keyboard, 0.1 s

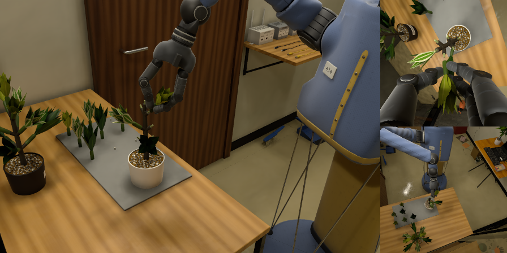R -77 468 864, -38 90 -22, 91 40 7, 1, tips 0 -11 176, 15 15 178, -15 10 177. Base. Camera 772, 2 53 85, 100 -4 0

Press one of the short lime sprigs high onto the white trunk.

> a1 f1 i2 e1 x1 index 0 1 0
